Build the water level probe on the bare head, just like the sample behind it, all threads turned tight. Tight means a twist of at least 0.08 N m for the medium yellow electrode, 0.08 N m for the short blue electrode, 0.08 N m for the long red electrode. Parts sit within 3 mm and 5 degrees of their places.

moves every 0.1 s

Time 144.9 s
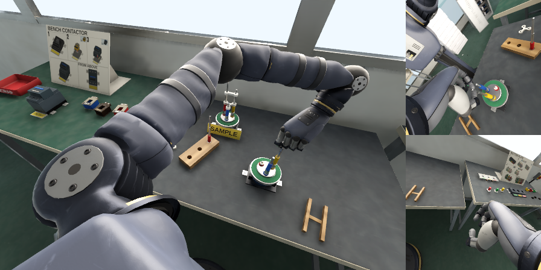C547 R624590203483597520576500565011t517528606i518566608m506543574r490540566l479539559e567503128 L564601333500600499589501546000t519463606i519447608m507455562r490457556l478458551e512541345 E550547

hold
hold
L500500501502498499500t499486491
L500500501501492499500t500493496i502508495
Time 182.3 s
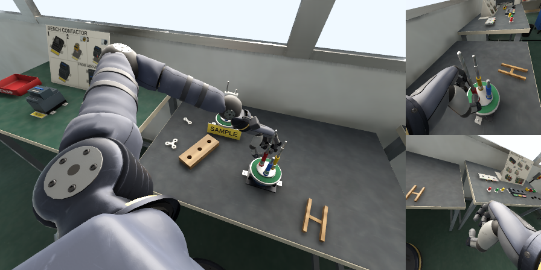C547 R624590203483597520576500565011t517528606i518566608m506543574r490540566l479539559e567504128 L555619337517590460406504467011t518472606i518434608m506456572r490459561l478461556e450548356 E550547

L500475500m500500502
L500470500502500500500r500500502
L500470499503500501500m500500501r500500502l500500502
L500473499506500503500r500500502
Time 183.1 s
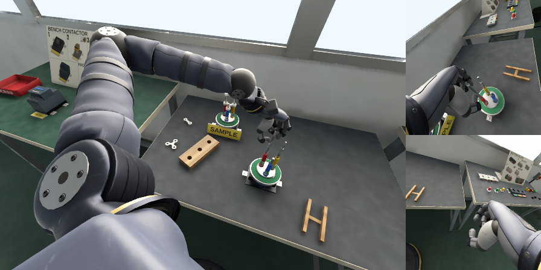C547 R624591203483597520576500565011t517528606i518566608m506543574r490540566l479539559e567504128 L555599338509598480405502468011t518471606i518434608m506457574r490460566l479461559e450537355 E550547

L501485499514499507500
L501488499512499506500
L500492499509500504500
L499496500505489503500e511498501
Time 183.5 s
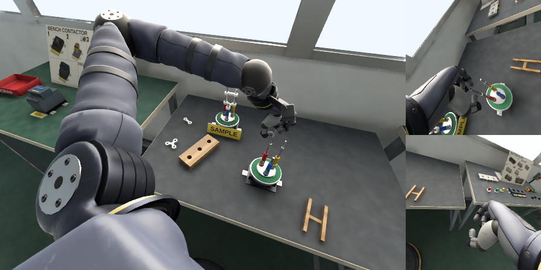C547 R624590203484597520576500565011t517528606i518566608m506543574r490540566l479539559e567503128 L555594338501600498406500467011t518471606i518434608m506457574r490460566l478461560e455531355 E550547

L499498500502470502500e520498503
L499500499500456500500
L500500499500450500500e545485498
L500500498500449500500
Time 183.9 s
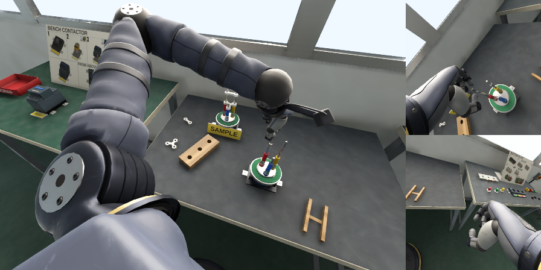C547 R624590203484597519576500565011t517528606i518566608m506543574r490540566l479539559e567503128 L555593338500600499440500420011t518471606i518434608m506457574r490460566l478461560e469528355 E550547

L500500498500449500500e553485491
L499501499500449501500e551484487
L499501499500449501500
L499500498500449501500e542494485
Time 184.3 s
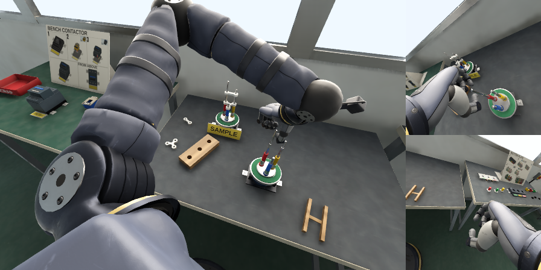C547 R624590203483597520576500565011t517528606i518566608m506543574r490540566l479539559e567503128 L554593338501600500514500401011t518471606i518434608m506457574r490460566l478461560e490523350 E550547

L499501498499449501500e538485480
L500501498499449501500e533482478
L501499498500449501500e527487481
L501499498500459501500e519490484
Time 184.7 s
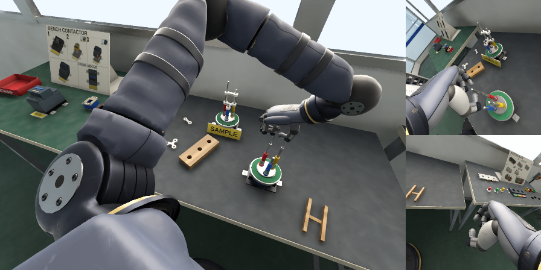C547 R624590203484597520576500565011t517528606i518566608m506543574r490540566l479539559e567503128 L554593337500600500580500440011t518471606i518434608m506457574r490460566l478461560e504517342 E550547

L500500500500480500500
hold
L499500500499500500500
L500500500
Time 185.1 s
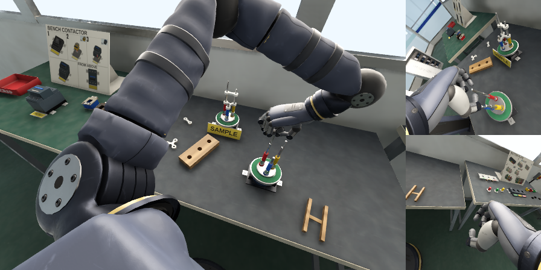C547 R624590203483597520576500565011t517528606i518566608m506543574r490540566l479539559e567503128 L554593337500600500589500455011t518471606i518434608m506457574r490460566l478461560e506515339 E550547

L501500500500500500500
Lt499495500i500505500
hold
L499500500t500496500i501505500
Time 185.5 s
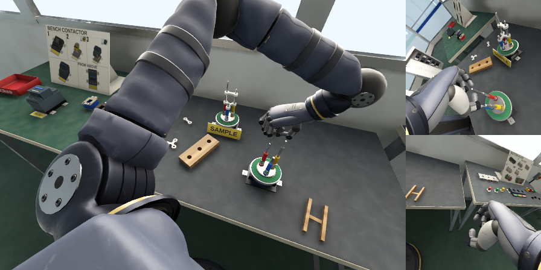C547 R624590203483597520576500565011t517528606i518566608m506543574r490540566l479539559e567503128 L554593337500600500589500455008t517469606i518437608m506457574r490460566l478461560e506515339 E550547

Li501505500
Li501505500
Lt500498500i500505500
Lt500497500i500505500
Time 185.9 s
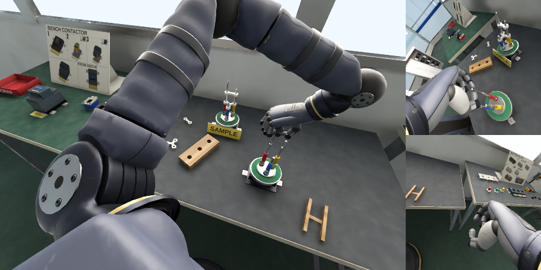C547 R624590203483597520576500565011t517528606i518566608m506543574r490540566l479539559e567503128 L554593337500600500589500455001t518466606i519443608m506457574r490460566l478461560e506515339 E550547

Lt500497500i500505500
Lt500497500i500501500
Lt500501500i500501499
Lt500496497i501506496m500500499r500500499l500500499
Lt502489493i503513492m500500497r500500497l501500497
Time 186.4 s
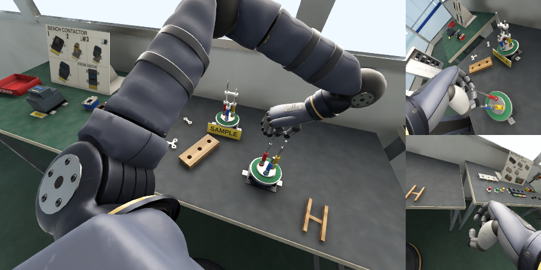C547 R624590203483597520576500565011t517528606i518566608m506543574r490540566l479539559e567503128 L554593337500600500589500455000t517464606i519446608m506457574r490460566l478461559e506515339 E550547

Lt502484490i504516489
Lm500500497r500500497l501499497
L501499500500510500500t502484491i503516489m500500497r500500497l501499497
L500500501500532500500m500500497e489491501
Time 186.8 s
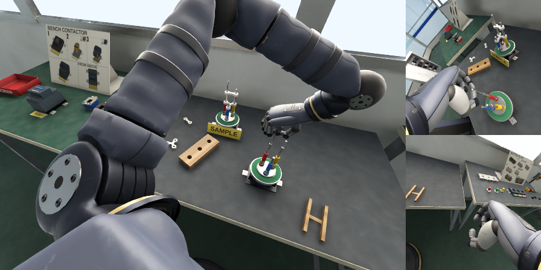C547 R624590203483597520576500565011t517528606i518566608m506543574r490540566l479539559e567503128 L554593337500600500586500450000t518463605i519447608m507456570r490460562l479460556e506515339 E550547

L500500502500548499500t502485491i504516489m500500497r500500497l500500498
L500500502500553500500m500500497r500500497l500500498
L500500502500554500500e467492510
L501500502500554500500m500500497r500499497l500499498
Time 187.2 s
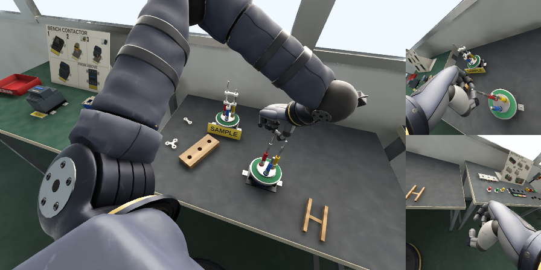C547 R624590203483597520576500565011t517528606i518566608m506543574r490540566l479539559e567504128 L554593338500600500516500401000t518463606i519447608m507456566r491460559l479460553e495511343 E550547

L501500501500553500500e454510519
L501500501500553500500
L502500501499553500500m500499498r499499499l500499499e444525519
L502500500499553500500e444533517
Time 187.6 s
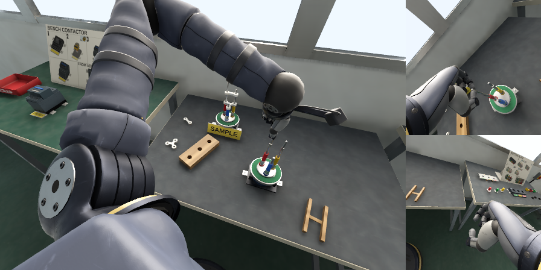C547 R624590203483597520576500565011t517528606i518566608m506543574r490540566l479539559e567504128 L555593338499600500439499421000t518463606i519447608m507456564r490458557l479459551e473518351 E550547

L502500500500550499500
L501500500500544499500r500499499
L501500499500540500500
L501500499500538501500
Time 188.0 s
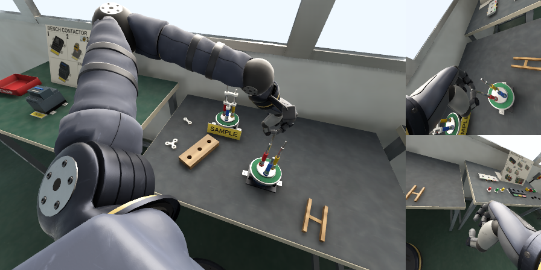C547 R624590203483597520576500565011t517528606i518566608m506543574r490540566l479539559e567504128 L555593338500600500403500476000t518463606i519447608m507455563r490458556l478458551e456528354 E550547

L501500499500537500500
L501500499500536499500e495518504
L500500499500536500500e502526506
L500500499500538501500
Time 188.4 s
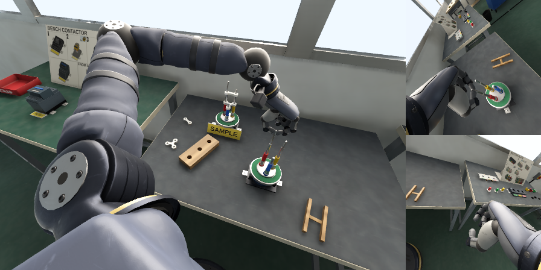C547 R624590203483597520576500565011t517528606i518566608m506543574r490540566l479539559e567503128 L556593338500600500405500530000t518463606i519447608m507455563r490457556l478458551e454536355 E550547

L500500499500541500500
L500500498500546500500
L499500498500551500500
L499500498500553500500
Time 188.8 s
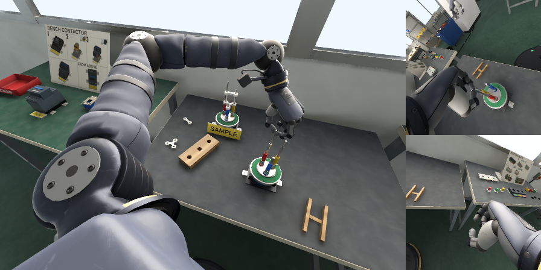C547 R624590203483597520576500565011t517528606i518566608m506543574r490540566l479539559e567503128 L556593337500600500448500586000t518463606i519447608m507455563r490457556l478458551e465542358 E550547

L499500498501554500500e548503499
L498500498501554500500
L498500499501554501500e549499492
L498500499501554501500
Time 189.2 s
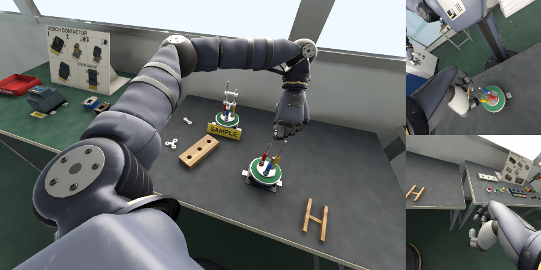C547 R624590203483597520576500565011t517528606i518566608m506543574r490540566l479539559e567503128 L556593337500600500528500596000t518463606i519447608m507455563r490457556l478458551e486544356 E550547

L498500499501553500500e541494488
L498500500500553500500e534479485
L498500500501551500500e529467483
L498500500501533501500
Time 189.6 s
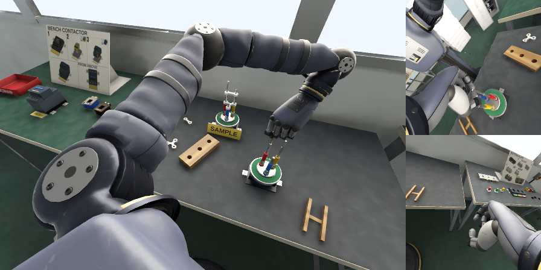C547 R624590203484597520576500565011t517528606i518566608m506543574r490540566l479539559e567504128 L555593336500600500587500550000t518463606i519447608m507455563r490457556l478458551e501536350 E550547

L499500501500512501500e506491495
hold
hold
L500500501501492499500t502488493i503513491
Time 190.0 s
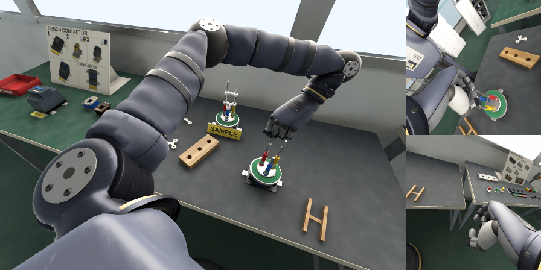C547 R624590203483597520576500565011t517528606i518566608m506543574r490540566l479539559e567504128 L555593336499600500588501547000t518463606i519447608m507455563r490457556l478458551e503534348 E550547

L501500501501482499500t501495498i501505497
L501500501500467499500t500501500i500499500
L501500501500454499500t501502500i500498500e475503511
L501500501499448500500t501504500i500497500e467498511
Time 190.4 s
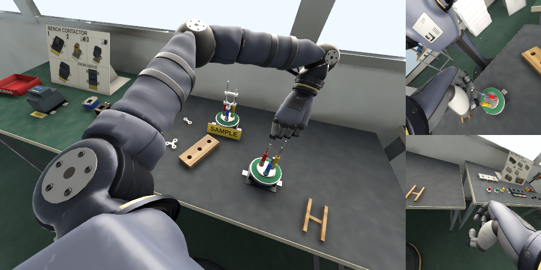C547 R624590203483597520576500565011t517528606i518566608m506543574r490540566l479539559e567504128 L555594337500600501559499581000t517464606i519445609m507455563r490457556l478458551e497535351 E550547

L501500501499447500500t500504500i499496500
L501499502500447499500t500506500i499492499m500501505r500502503l501502502
L500499502500448499500t499502500m500500506r500502506l500502505e452497508
L499499501499448499500i500496499m500500506r500501505l500501504
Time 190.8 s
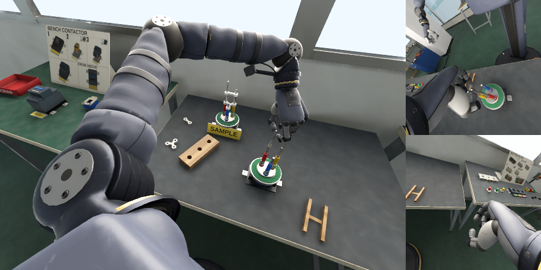C547 R624590203483597520576500565011t517528606i518566608m506543574r490540566l479539559e567504128 L556594337499600501474499596007t517469606i518437608m507456568r490460560l478460554e479534356 E550547

L500499500499447499500t500499500i500499500m500500506r500500503l500501503e453491500
L500499501500448499500m499501505r500500502l500500502
L499499501500450499500r500500502
L499499500500456499500m500500502r500500502l500500502e474481492
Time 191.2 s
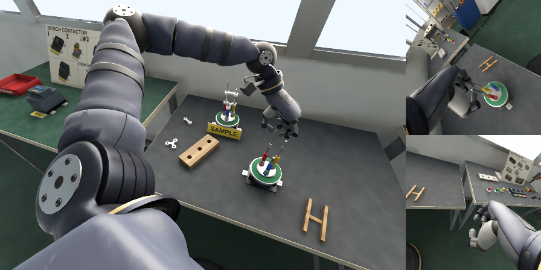C547 R624590203483597520576500565011t517528606i518566608m506543574r490540566l479539559e567504128 L556593338499600500414499551006t518468606i518437608m506457573r490459563l478460557e461529355 E550547

L500499500500463499500r500500502
L500499500500466499500r500500502l501500502e494469488
L500500499500469499500r500500502
L499499499500471500500e503476489
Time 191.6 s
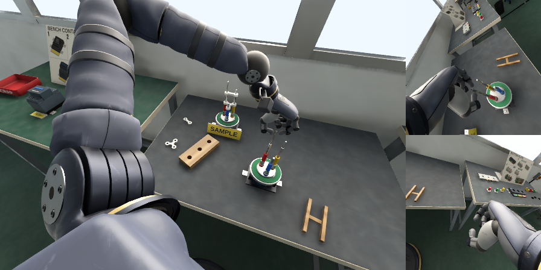C547 R624590203483597520576500565011t517528606i518566608m506543574r490540566l479539559e567503128 L555594338500600500400500503007t518468606i518437608m507457574r490459565l479461559e458517350 E550547

L499500500500472500500l500500501e502492496
L499501501500471500500e503503502
L499500501500466500500e507512507
L499500501500461500500e513518510
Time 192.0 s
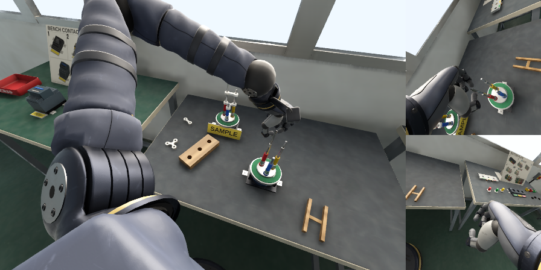C547 R624590203484597520576500565011t517528606i518566608m506543574r490540566l479539559e567504128 L555594338500600500410500456007t518468606i518437608m507457574r490459566l479461560e459517350 E550547

L500499500500456500500e525515509
L500500499500451500500
L499500499500448500500
L499500498500448500500e553485488
